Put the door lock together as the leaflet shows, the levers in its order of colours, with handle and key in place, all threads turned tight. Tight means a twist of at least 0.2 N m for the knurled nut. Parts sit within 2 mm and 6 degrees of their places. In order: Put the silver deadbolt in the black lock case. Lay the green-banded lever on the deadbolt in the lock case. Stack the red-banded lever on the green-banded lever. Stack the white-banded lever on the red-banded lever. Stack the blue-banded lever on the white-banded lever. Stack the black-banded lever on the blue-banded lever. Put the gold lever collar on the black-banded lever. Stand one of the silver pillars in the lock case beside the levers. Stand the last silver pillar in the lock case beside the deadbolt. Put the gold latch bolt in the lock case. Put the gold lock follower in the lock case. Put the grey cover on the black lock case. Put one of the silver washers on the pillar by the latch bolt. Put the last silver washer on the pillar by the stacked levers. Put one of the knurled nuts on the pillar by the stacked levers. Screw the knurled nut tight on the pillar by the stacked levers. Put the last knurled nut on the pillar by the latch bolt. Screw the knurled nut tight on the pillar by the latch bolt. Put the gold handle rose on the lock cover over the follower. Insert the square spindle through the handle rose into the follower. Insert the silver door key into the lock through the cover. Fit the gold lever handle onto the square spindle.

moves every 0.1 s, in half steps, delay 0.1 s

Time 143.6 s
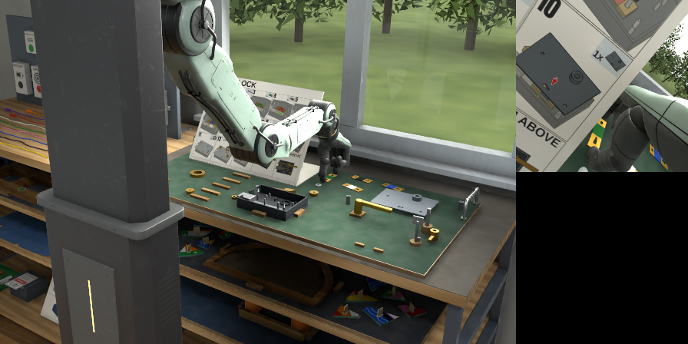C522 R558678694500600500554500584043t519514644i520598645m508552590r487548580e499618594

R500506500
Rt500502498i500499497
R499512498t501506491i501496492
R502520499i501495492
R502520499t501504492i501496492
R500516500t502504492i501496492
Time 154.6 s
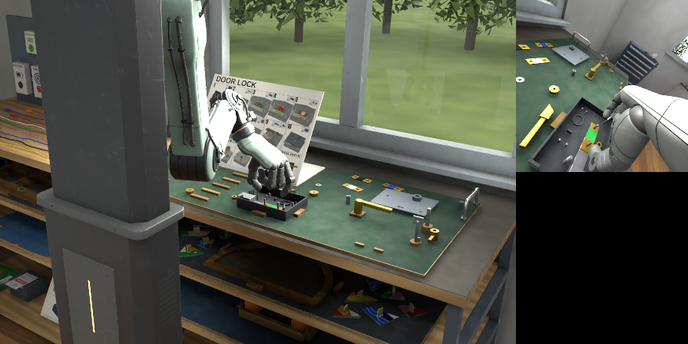C522 R511666634504600505584500445040t520516640i520596641m508553585r487550576e467616560

hold
R497500504t500498503i500502503m500500501
R476500515t500499503i500503504
R451500528500496500500
R432500538500490500500t500500501
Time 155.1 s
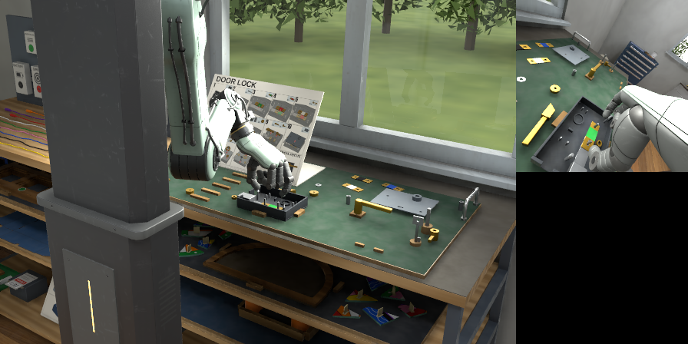C522 R509666636503600504584500445042t520514642i520598644m508553589r487549579e466615561

R419500544501486502500
R412502548499482503500t500499501
R410502552499476503500
R408502553499472503500
R408502553498468501500
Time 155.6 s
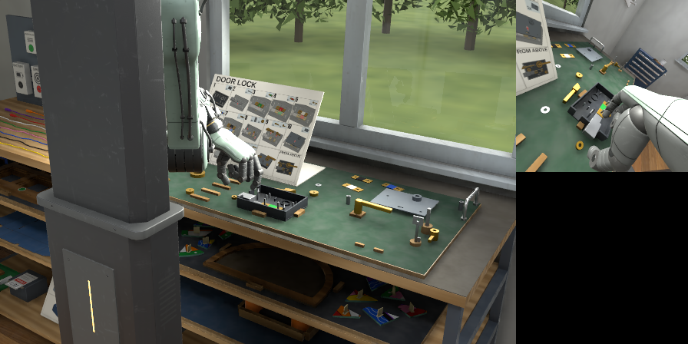C522 R487667648503600504591499459043t520514644i520599645m508553589r487549579e461613569

R408502553498466501500
R408504553499464503500
R410504552499464503500
R413504550499464503500
R415504549499462503500
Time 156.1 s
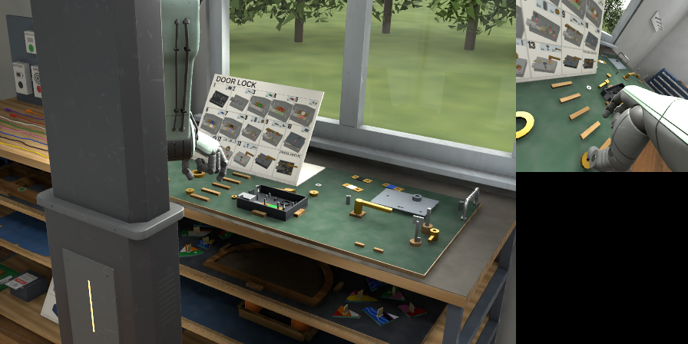C522 R461668662501600503599499490043t520514644i520599645m508553589r487549579e452610577

R416506546498462501500
R418508545498462501500
R422510545499464503500
R433510540499470503500
R443510534500476500500
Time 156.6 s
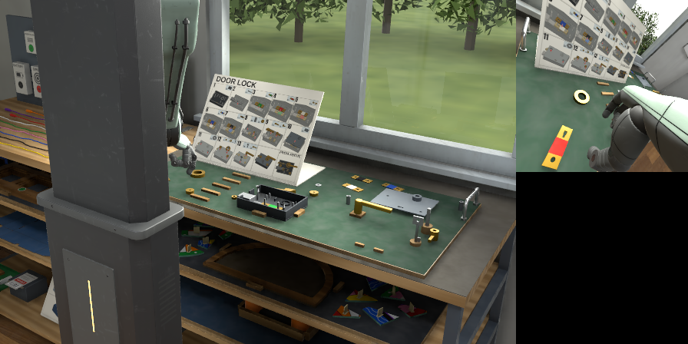C522 R438670675500600500597500525043t520514644i520599645m508553589r487549579e443605584

R455512526500482500500
R467514519501488502500
R482508509501494502500
R496502502
hold
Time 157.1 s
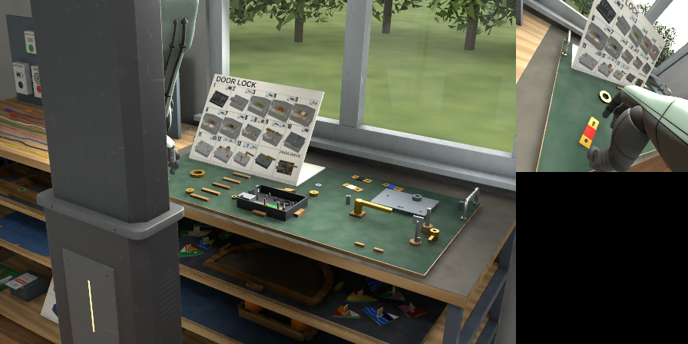C522 R426673682500600500592500539043t520514644i520599645m508553589r487549579e437600590

hold
R498510510
R496518518
R497520515
R498520505
